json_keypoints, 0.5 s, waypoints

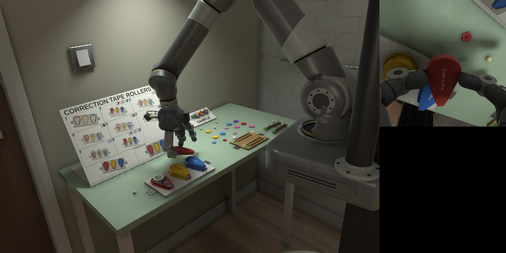R 528 115 61, -2 -10 -99, 38 -92 8, 40, tips 0 -32 158, 30 101 174, 0 31 160, -30 95 176. Base. Camera -177 801 569, 63 -67 -39, -75 -66 -7
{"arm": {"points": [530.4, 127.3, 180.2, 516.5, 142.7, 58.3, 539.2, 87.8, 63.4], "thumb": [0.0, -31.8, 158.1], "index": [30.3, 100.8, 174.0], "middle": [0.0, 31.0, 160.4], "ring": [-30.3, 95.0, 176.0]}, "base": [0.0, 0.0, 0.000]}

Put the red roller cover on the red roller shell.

{"arm": {"points": [513.2, 236.7, 177.7, 503.2, 249.4, 56.7, 501.3, 204.7, 60.4], "thumb": [0.0, -28.0, 156.3], "index": [30.3, 98.8, 175.0], "middle": [0.0, 24.1, 157.4], "ring": [-30.3, 94.7, 176.1]}, "base": [0.1, 0.0, 0.000]}
